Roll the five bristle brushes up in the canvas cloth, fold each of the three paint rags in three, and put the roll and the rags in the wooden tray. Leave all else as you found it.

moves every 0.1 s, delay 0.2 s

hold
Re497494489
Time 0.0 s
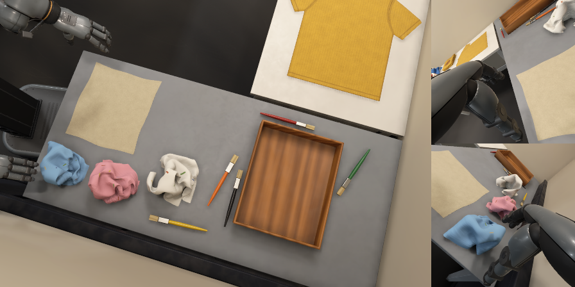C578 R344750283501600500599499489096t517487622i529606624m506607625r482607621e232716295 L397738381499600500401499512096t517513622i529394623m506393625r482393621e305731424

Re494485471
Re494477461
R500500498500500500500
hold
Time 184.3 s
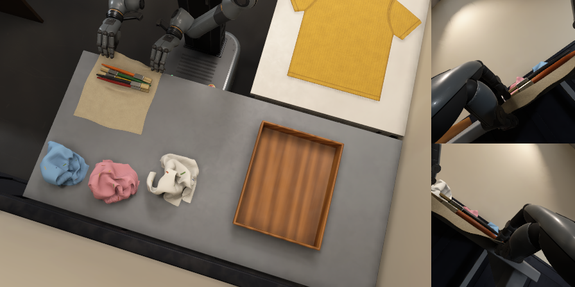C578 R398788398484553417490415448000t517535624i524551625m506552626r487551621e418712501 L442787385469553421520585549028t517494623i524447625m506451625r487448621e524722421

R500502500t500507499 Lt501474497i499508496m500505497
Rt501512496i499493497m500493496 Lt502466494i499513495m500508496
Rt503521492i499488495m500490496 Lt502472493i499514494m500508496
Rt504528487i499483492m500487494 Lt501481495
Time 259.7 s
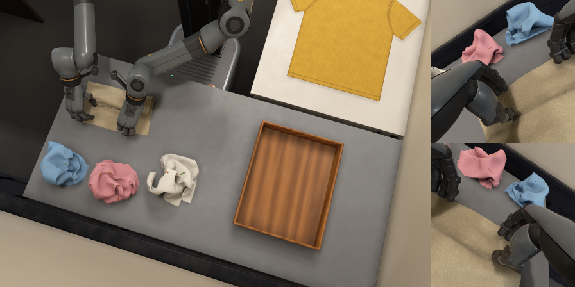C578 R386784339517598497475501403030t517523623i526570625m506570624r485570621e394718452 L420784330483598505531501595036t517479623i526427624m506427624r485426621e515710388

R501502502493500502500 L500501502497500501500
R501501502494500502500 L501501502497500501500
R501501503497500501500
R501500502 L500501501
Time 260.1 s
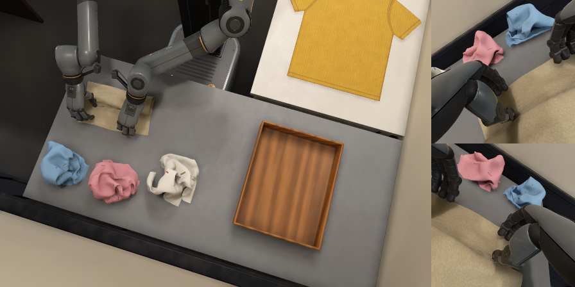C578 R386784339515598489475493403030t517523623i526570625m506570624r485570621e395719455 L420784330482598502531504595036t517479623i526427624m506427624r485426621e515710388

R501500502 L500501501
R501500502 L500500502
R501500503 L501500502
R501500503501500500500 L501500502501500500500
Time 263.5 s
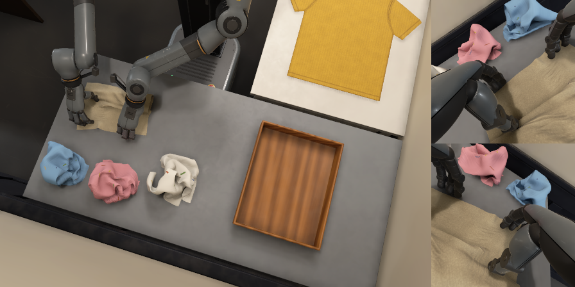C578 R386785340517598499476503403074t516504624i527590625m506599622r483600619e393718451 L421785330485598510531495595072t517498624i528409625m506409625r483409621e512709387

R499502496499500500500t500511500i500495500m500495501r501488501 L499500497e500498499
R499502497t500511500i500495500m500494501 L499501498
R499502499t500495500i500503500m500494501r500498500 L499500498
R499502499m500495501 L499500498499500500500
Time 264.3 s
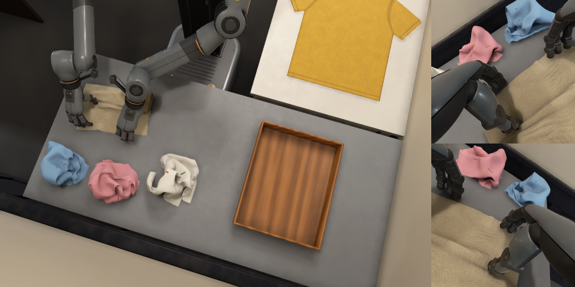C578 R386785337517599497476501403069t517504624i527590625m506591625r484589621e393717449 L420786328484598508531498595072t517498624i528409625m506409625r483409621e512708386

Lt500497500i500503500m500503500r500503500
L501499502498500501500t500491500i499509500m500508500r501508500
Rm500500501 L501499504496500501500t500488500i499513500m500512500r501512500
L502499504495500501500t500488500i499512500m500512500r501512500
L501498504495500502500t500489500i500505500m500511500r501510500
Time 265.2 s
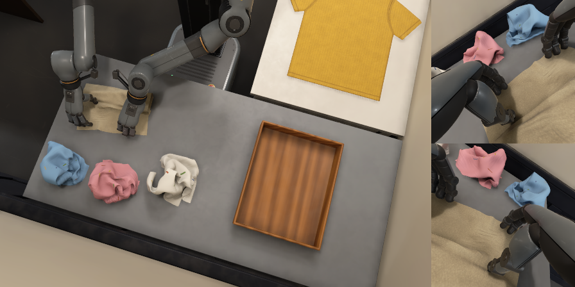C578 R386785337517599497476501403069t517504624i527590625m506589625r484590621e393717449 L420785330482598500531506595041t517482624i526424625m506426625r485425621e515710388

L500501503499500501500t500498500i500501500m500501500
Rm500502501 L500501502
L501500502t500499500
L501500503499500500500
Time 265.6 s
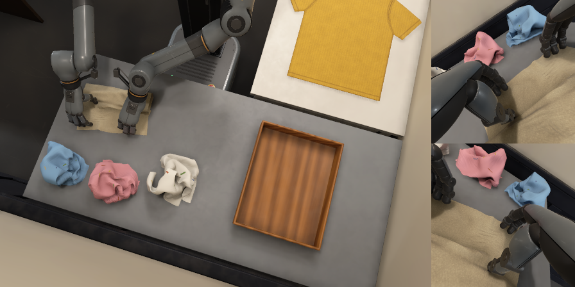C578 R386785337517599497476501403069t517504624i527590625m506589624r484590621e393717449 L421785331481598499531507595038t517481624i526426625m506427625r485426621e516711389

L501500503
Rm500503500 L500500502
L500500501
hold
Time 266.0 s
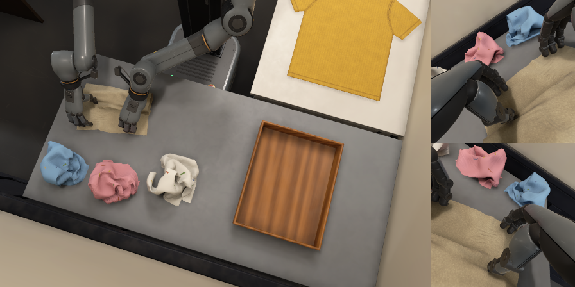C578 R386785337517599497476501403069t517504624i527590625m506589625r484590621e393717449 L421785333481598498531508595036t517480624i526427625m506427625r485426621e517711390

hold
hold
L500502499502500499500
L500502498505500499500
L499502498506500498500
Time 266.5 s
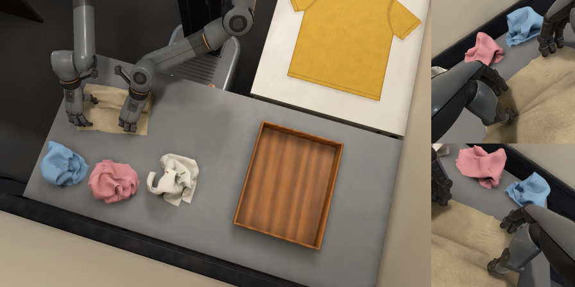C578 R386785337517599497476501403069t517504624i527590625m506590624r484590621e393717449 L421785333481598498531508595036t517480624i526427625m506427625r485426621e517712390

Rm500503501r500499501 L499501499506500498500
L499501499506500498500
L499502499505500498500
L499501499503500499500
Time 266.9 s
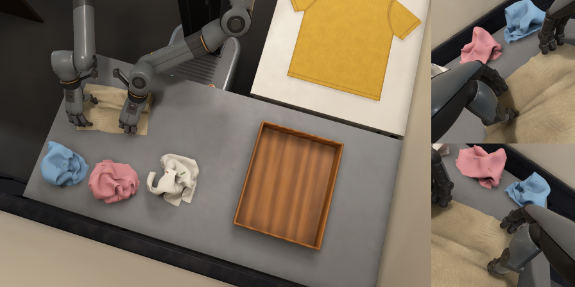C578 R386785337517599497476501403070t517504624i527590625m506590624r484590621e393717449 L421786333483598505531500595036t517480624i526427625m506427625r485426621e515710389

hold
hold
Rm500501500r500500499 L500501499501500500500
L500501499503500499500
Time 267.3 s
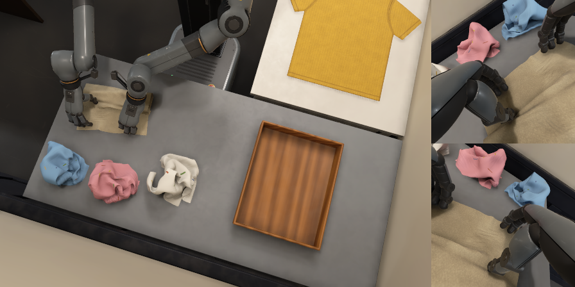C578 R386785337517599497476501403070t517504624i527590625m506591625r484590622e393717449 L421786333485598510531495595036t517480624i526427625m506427625r485426621e514709388

L500502499503500499500
L500502499503500499500m500499500
hold
hold
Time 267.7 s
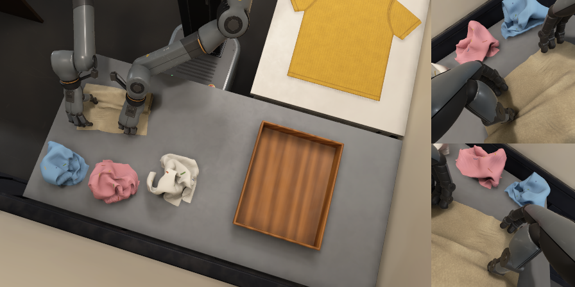C578 R386785337517599497476501403070t517504624i527590625m506591625r484590621e393717449 L421786332486598513531492595036t517480624i526427625m506428624r485427621e513709387

Rm500500501 L500503499t500502500i500497500m500496500r500497500
Rm500499500 L500503498500500500500t500508500i501491500m500489500r499491500
L500502497t500513500i501486500m500482500r499484500
L500502497499500501500t500517500i502484500m500477500r498483501
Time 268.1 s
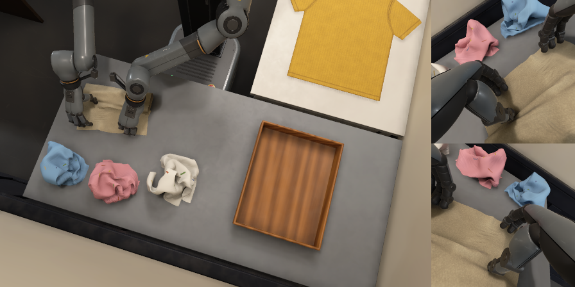C578 R386785337517599497476501403070t517504624i527590625m506591625r484590621e393717449 L421786332486598514531491595037t517480624i526427625m506427624r485427621e513709387

L499503497t500517500i501485500m500472498r498477499
L500503497i501490500m500477498r498479498
L500503496500500500500t500508499m500483498r498480497
L499503496t500505499m500500501r499485497
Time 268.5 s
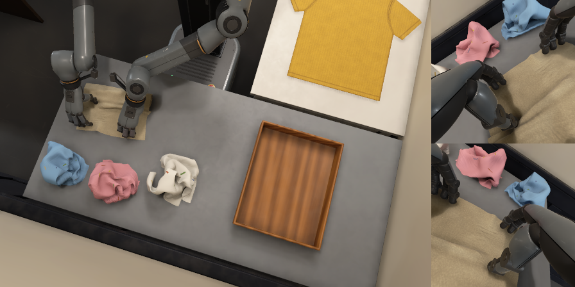C578 R386785337517598497476501403070t517504624i527590625m506591624r484590621e393717449 L421786331486598512531493595074t517497624i528408625m506405624r484410621e512709387

L499502496500500501500t500499500i500502500m500505502r500505501
Rm500499501 L500502497t500494501i500505500m500508502r501513502
L500503498500500500500t500489502i500506501m500507502r501514502
L499503498499500500500t500491501i500505501m500507501r501508501
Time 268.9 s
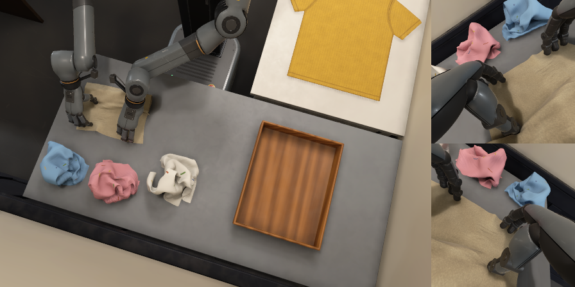C578 R386785337517598497476501403070t517504624i527590625m506590624r484590621e393717449 L420786330485598511531494595088t517503624i528404625m506394623r482393618e512708386

L499503498t500506499i500495500m500507501r500499501
L499503498m500506500
L500502498500500500500m500506501
L500502498r500498500
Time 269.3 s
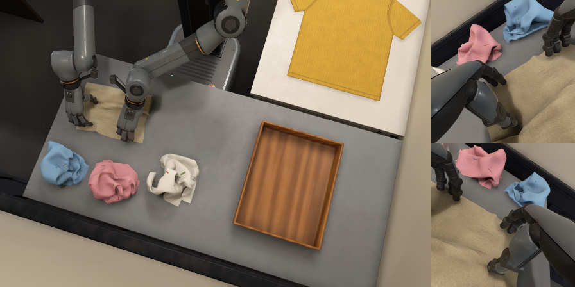C578 R386785337517599497476501403070t517504624i527590625m506590625r484590621e393717449 L420786329485598509531496595074t517495625i528409626m506400624r483406621e511708387

Rm500499500 L500502497500500500500r500498500
L500502497
L500502498500500500500
Lm500498500
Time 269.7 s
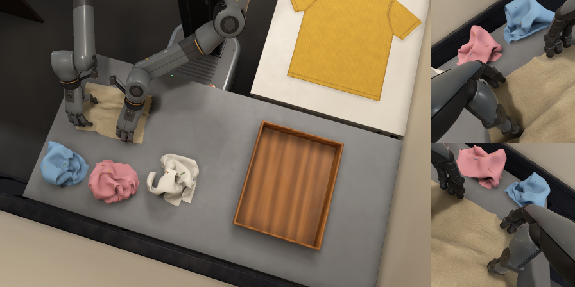C578 R386785337517598497476501403070t517504624i527590625m506590625r484590621e393717449 L420786328485598508532497595083t517503624i528403625m506406625r483403621e511708386

Lr500501500
Lm500497500
Rt500497500i500503500m500503500r500503500 Lm500497500
R500502501502500499500t500491500i501509500m500510500r499509500 Lm500496500
R500501500504500499500t500489500m500514500r499511500
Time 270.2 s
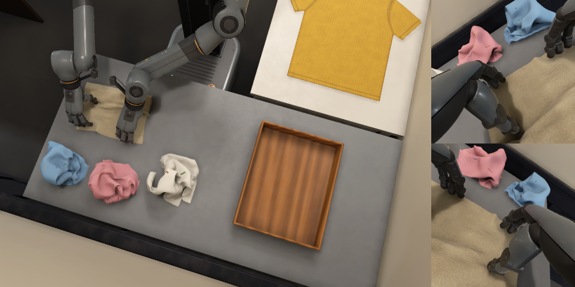C578 R386785337517598497476501403070t517504624i528590625m506590625r484590621e393717449 L420786327484598508532497595083t517503624i528403625m506406625r483403621e510708386

R499501499503500499500i501508500m500515500r499509500 Lm500497500
R499502497t500494499m500512499r499507500 Lm500497500
R499503497t500496499m500509499r500502500
R499503497500500500500t500496499m500507499r500499500
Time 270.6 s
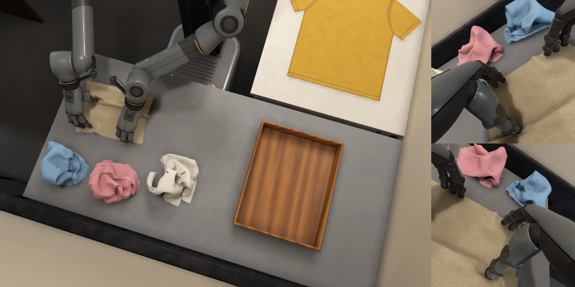C578 R386784337518598500476504403090t517494624i529601625m506600625r483601621e393717448 L420786327484598508532497595084t517503624i528403625m506404625r483403621e510708386

R499503497t500496499 Lm500497500
R498502497m500503500 Lr500500499
R499502497500500500500m500502500
R499502497m500501500 Lr500499500
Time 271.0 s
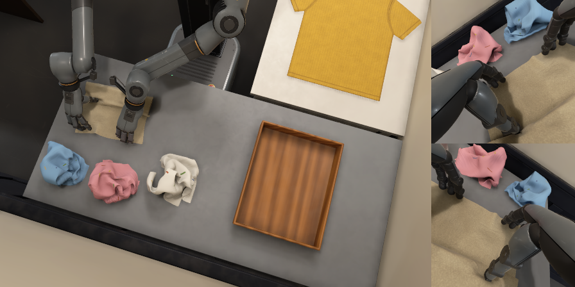C578 R385784336518598499476503403095t517492623i529602625m506605624r483601621e393717447 L420786327484598508532497595084t517503624i528403625m506403624r483403621e510708386

R499502498m500501500
hold
Rt500499500m500501501
Rm500500501 Lr500501500
Rt500503500i500497500m500498500r500497500 Lt500498500i500501500m500502500r500503500
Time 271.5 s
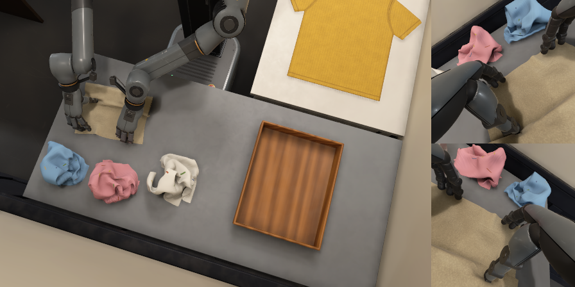C578 R385784335517598499476503403096t517491623i529602625m506604624r483601621e393717446 L420786327484598508532497595084t517503624i528403625m506403624r483402621e510708386

R499500499t500509500i499492500m500491500r501494500 L500499499t500496500i500504500m500504500r500504500
R499497498t500506500i499490500m500488500 L500496498
R500492498t500505500i500497500m500495500r501494500 L499492498i500500499m500501500r500505500
R500487499t500504500i500497500m500495500r500495500 L500487500t500493500i500502500m500502500r500505500e507498494
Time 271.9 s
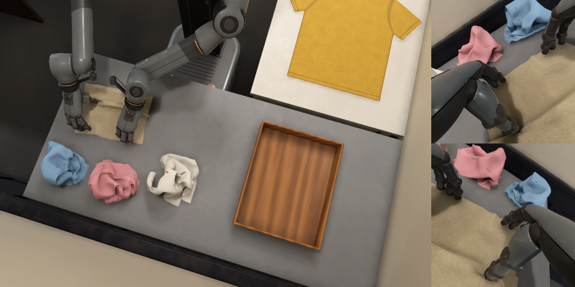C578 R385784335517598499476503403088t517495624i528597625m506601624r483598621e393717446 L420786327485598508532497595080t517501624i528405625m506404624r483405621e511708386

R502485505t500505501i500499500m500499500r501494500 L501484506t499500500i500501500m500501500r500499500e512499496
R504485511499500500500t500503500i500499500m500498500r500498500 L503484512499499501500t500501500i500501500r500498500e515503501
R508489522496499501500t500503500 L506489522497499501500t500503500e519508509
R511494531494498502500t500506500i500498500m500498500r500501500 L508494532495498502500e522513516
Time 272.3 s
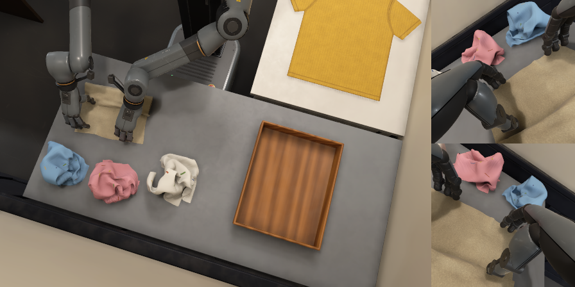C578 R385781335517598499476503403076t517501623i528592625m506593625r483592621e392717448 L420782327485598508531497595073t517497624i528407625m506407624r484410621e514708385

R513498538493497502500t500501500i500500499m500499500 L509498539493497502500e523515522
R514500540492497502500t500498500i500499500m500499500 L510501540492497502500e520514524
R511505532494497502500 L508505532493498502500
R508509520496498501500 L505510521496499501500
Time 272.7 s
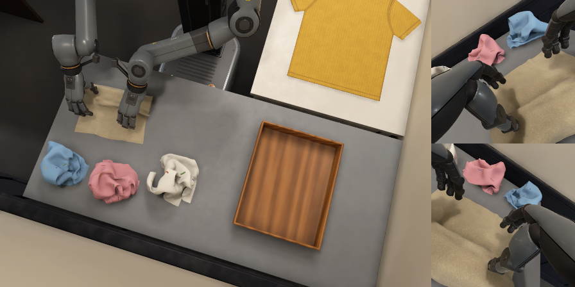C578 R389776348515598491478495403068t517506624i528591625m506591625r483591621e394719464 L423778340482598500528505596075t517499624i528407625m506407624r483407621e523713391

R504513510 L502514510
R501514503 L500515503
R500513501 L500513501
R500509501 L501510501
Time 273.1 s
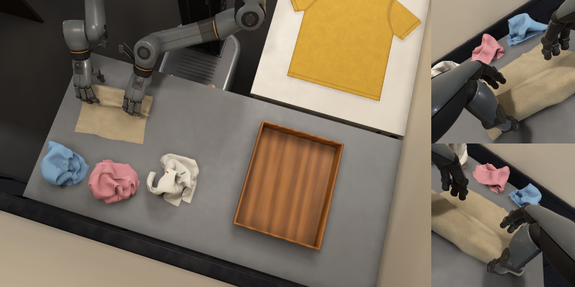C578 R392779358514598485481488403071t517503624i528591625m506591625r483591621e397718476 L425781349480598493526512596075t517499624i528407625m506407624r483407621e527716398

R500506502 L501507502
R501505501 L501505502
R501503501 L500504501
R500503500 L500505501
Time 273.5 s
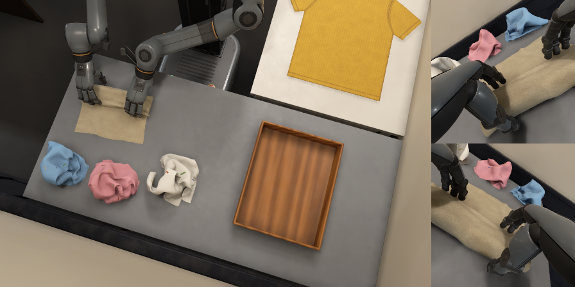C578 R392784358514598485481488403071t517503624i528591625m506591625r483591621e398719475 L425785350480598493526512596075t517499624i528407625m506407624r483407621e525716399

Lt501502500
hold
L500505500499500501500
Lt501503499
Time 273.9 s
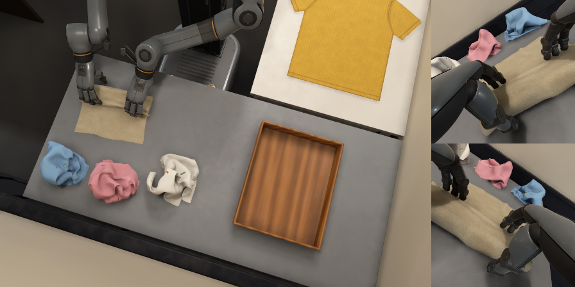C578 R393784358514598485481488403072t517503624i528591625m506591625r483591621e398719475 L425785350480598494526511596074t516498624i528407625m506407624r483407621e525716399

hold
Rt500499500 Lt502503499
Lt502503500
hold
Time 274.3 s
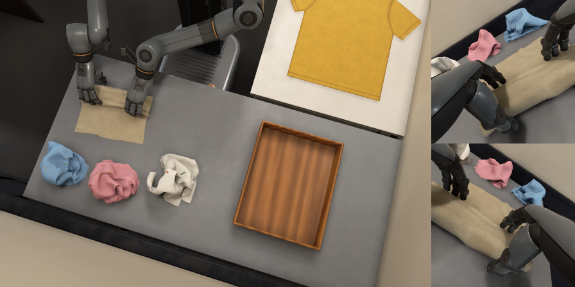C578 R393784358514598485481488403072t517503624i528591625m506591625r483591621e398719475 L425785350480598494526512596075t516499623i528407625m506407624r483407621e525716399

hold
hold
Lt502503500
hold
hold
hold
hold
Lt503504500
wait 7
Lt501502500
Lt500501500
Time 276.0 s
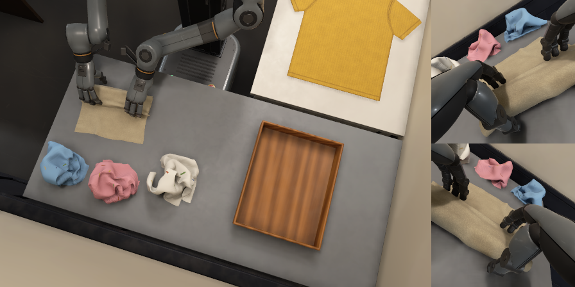C578 R393784358514598485481488403072t517503624i528591625m506591625r483591621e398719475 L425785350480598494527512596077t518501623i528407625m506407624r483407621e525716399

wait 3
Rt500499499 Lt500500501
hold
hold
Rt500499500 Lt500500499
hold
Lt499500499
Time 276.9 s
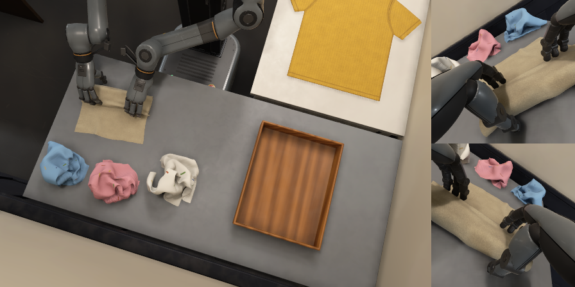C578 R393784358514598485481488403072t517502623i528591625m506591625r483591621e398719475 L425785350480598494526512596077t517500625i528407625m506407624r483407621e525716399

Lt499499500
Rt500499501
hold
hold
Rt500499500
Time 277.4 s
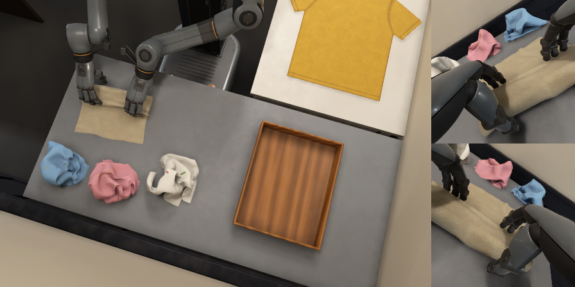C578 R393784358514598485481488403072t517502623i528591625m506591625r483591621e398719475 L425785350479598494526512596077t517500623i528407625m506407624r483407621e525716399

Lt500499500
Lt500498500
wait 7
Lt499498501
hold
Rt500498499
Lt500498500
hold
hold
Lt500497500
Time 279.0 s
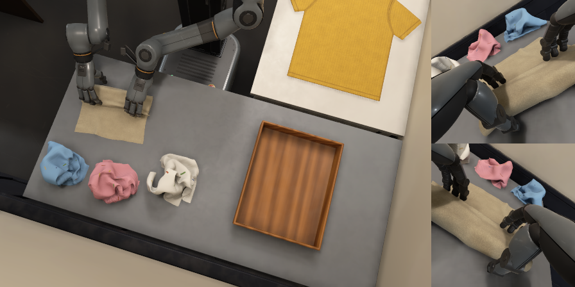C578 R393784358514598485481488403072t517502623i528591625m506591625r483591621e398719475 L425785350479598494526511596076t517500624i528407625m506407624r483407621e525716399

R499502501t500504501i500497500m500496500r500496500 L502503499t500495500i500505500m500505500r500505500
R499500501499500500500i500496500 L502501499497500500500t500494500
R500499500t500504501i500501500m500499500r500496500 L501497499495500501500i500505500m500505500r500505500
R500498500498500501500t500508500i500499500m500499500r500497500 L500495499494500502500t500494500m500501500r500505500
R500497500t500511500i500497500m500499500 L499494499495500502500t500491500i500505500m500502500r501506500
R500498500t500510500i500495500m500498500 L500496501t500489500i500506500m500503500
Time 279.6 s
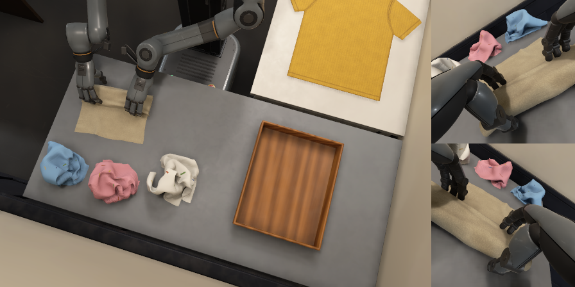C578 R393784358514598485481488403066t517505624i527588625m506588625r484587621e398719476 L425785350479597491526514595067t517496623i527412625m506412624r484412621e526717400

Rt500496500i500499500m500499500r500502500 L501499502498500500500t500493500m500504500r500504500
Li500503500m500504500r500505500
L501501501t500499500i500503500m500504500r501506500
R500501499501500499500 L500502500502500500500e500498496
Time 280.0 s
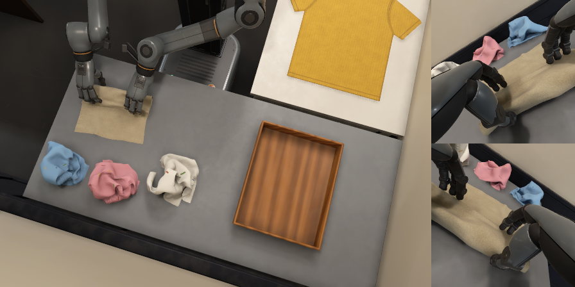C578 R393783358513598483481486403055t517514624i527585625m506587625r484585621e399719476 L425783350478596486526520595053t517486624i527418625m506415624r484418621e527717400

R500501500502500499500 L500503500504500499500m500503500r500504500
R500501500503500499500 L500503499505500498500
R500501500 L500503499505500498500r500502500
R500502500502500500500 L500504499505500499500m500501500r500502500
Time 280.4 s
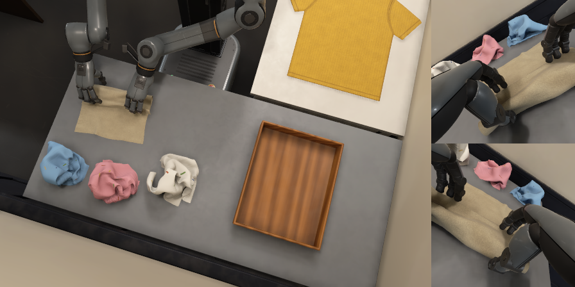C578 R393784358514598485481488403063t517507624i527586625m506587625r484587621e398719476 L426784350478597488526517595049t517485624i527420625m506419625r485424621e527716399

R500502500502500500500 L500504499504500499500
Rr500499501 Li500502500
Rr500498501 Lt500499500
hold
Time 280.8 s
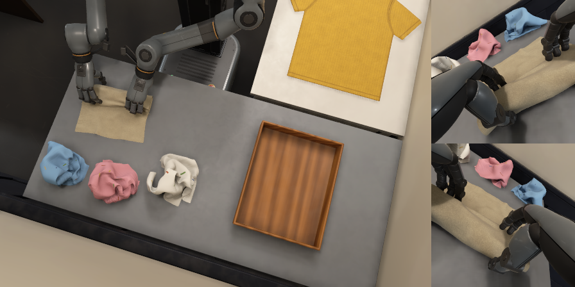C578 R393784358514598487481490402063t517507624i527586625m506587625r484588621e398719475 L425785350480598495526511596049t517486624i527419625m506420625r485425621e526716398

Lt500499500
R500502501501500499500r500498500
R500501500t500503500i500497500m500496500r500496500 L500501500501500500500t500496500i500503500m500501500
R500500500502500499500t500509500i499491500m500490500r501490500 L499499499502500499500t500493500i500505500m500502500
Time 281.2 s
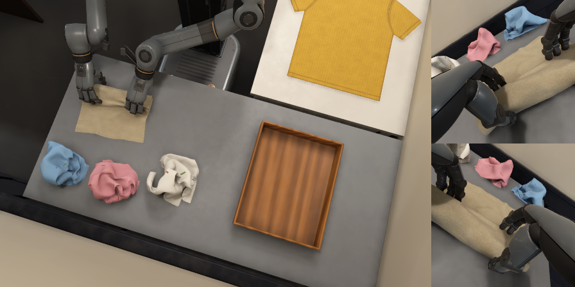C578 R393784358514598488481490402063t517507624i527586625m506587625r484588621e398719474 L426785350481598496526510596050t517486624i527420625m506420625r485426621e526716398

R500499500503500499500t500511500i499489500m500488500r501488500 L499498499503500499500
R500498500504500498500t500510500i499489500m500495500r501488500 L499498499504500499500i500505500m500502500r500501500
R500499500505500498500t500499500i500495500m500499500r501492500 L500498499504500499500t501492499r500503500
R500500499505500498500t500504499i500499499m500498499r500499499 L500499499504499499500i500505500m500502500
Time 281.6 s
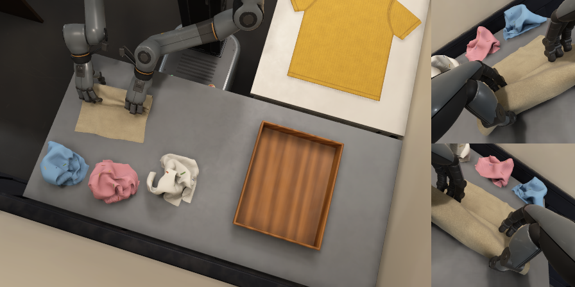C578 R392783358515598490481493402052t517510624i526577625m506581625r484581621e396718474 L425785350481598499527506596048t517485624i526421625m506422625r485425621e525716398

R500500499506500498500t500508499i500499499m500496499r500499499 L500500499505499498500t500493499i500505499m500502499r500504500
R499500499506501498500t500510499i500498499r500498499 L500499498506500498500t500494499i500505499m500503499
R499500499506501498500r500499500 L499499498505500498500r500503500
R500499498505500498500t500505500i500497500m500496500 L499499498505500498500i500503500m500502500r500502500
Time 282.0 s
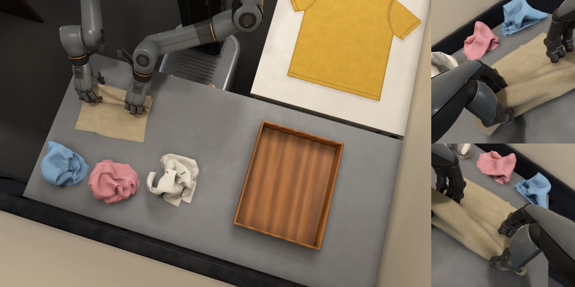C578 R393782358517598497481500402049t517511624i526574624m506579625r484580621e394718471 L425784350483598505526500597041t517481623i526424625m506423624r485427621e525715397

R500499498505500499500t500504500m500496500 L500499499505500498500t500496500i500503500m500502500r500502500
R500498498505500499500t500504500i500497500m500496500r500499500 L500498499505500499500t500495500i500504500m500502500r500502500
R500498499505500498500t500505500i500496500m500496500 L500498499505500499500t500494499i500504499m500503500r500503500
R499498499505500498500t501506499i500496500m500496500 L500498499505500498500t500494499i500505499m500504500r500503500
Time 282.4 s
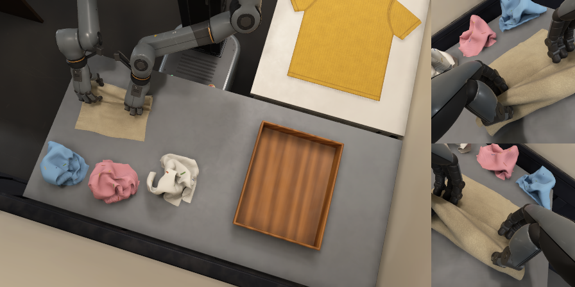C578 R392782358519598506481510402035t517520623i526570624m506574624r485579621e392718468 L425784350486598514526490596031t517475623i526428624m506427624r485430621e523714395

R499498499505500499500t500504500 L499499499504500498500r500503500
Rt500503500i500497500m500496500 Lt501496500i500504500m500503500
Rt500503500i500497500m500496500r500499500 L500500500501500500500t501496499i500504500m500502500r500503500
Rt500505499i500496500m500496500 Lm500502500
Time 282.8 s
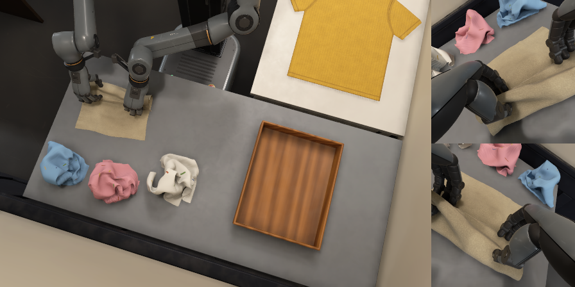C578 R392781357521597513481517403026t517525623i525566624m506570624r485578621e391717464 L425783349488597520526483595022t517470622i525432623m506431624r486433621e522713393

Rt500507498i500495499m500496499 Lt500496499i500504500m500502500r500503500
Rt500504499 Lt500497500m500502500
Rt500501500i500499500m500498500 Lt500498500
Rt500498501 Lt500499500i500502499r500502499
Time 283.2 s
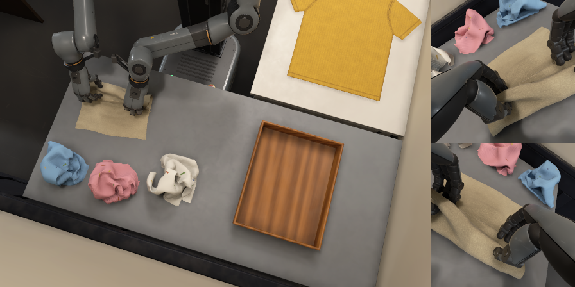C578 R392781358521597513481517403016t517530622i525561624m506565624r485577621e391717464 L425783349488597521526483595018t517468622i525434624m506433624r486436621e521713393

Rt500497501i500501501m500500501 Lt500500501i500501500
Lt500501501
Rm500499500 Lt500501500
Lr500502500
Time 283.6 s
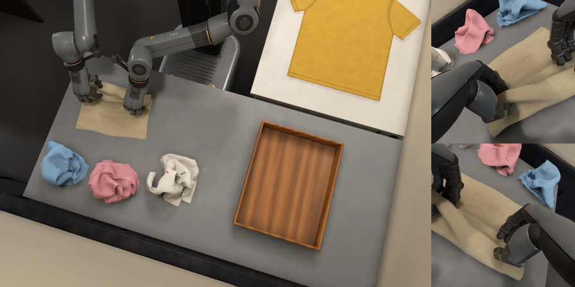C578 R392781358521597513481517403018t517528623i525561624m506564624r485577621e391717464 L425783349488597521526483595019t517470623i525434624m506434624r486437621e521713393

Lm500500501
hold
hold
Rt500499500 Lt500500501
